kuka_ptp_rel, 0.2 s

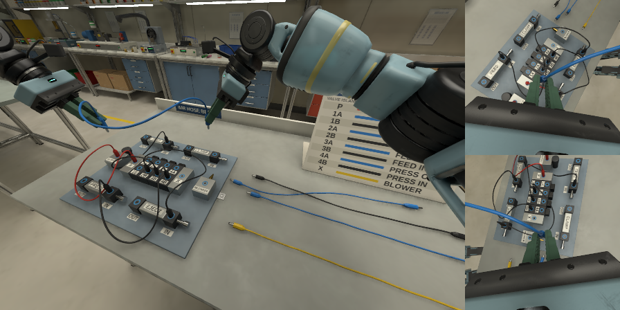R joints 134 10 -86 59 122 -76 -41, 602 54 230, -2 57 -82, 100 2 -1, 12. L joints 141 52 -100 61 133 -94 -75, 591 354 227, 1 -59 -81, -100 -1 -1, 12. Torso joints 367. Base. Head -1 41. Camera 214 0 427, 76 -1 -65, -1 -100 0

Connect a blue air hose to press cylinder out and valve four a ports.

R: PTP_REL {A1 -0.04, A2 0.08, A3 0.02, A4 0.00, A5 0.02, A6 -0.02, A7 -0.07}
R: GRIP(0.0)
L: PTP_REL {A1 0.01, A2 -0.09, A3 -0.01, A4 -0.01, A5 -0.01, A6 0.03, A7 0.06}
L: GRIP(0.0)
SET_base({forward 5.8, left 20.1, turn_left 5.12})
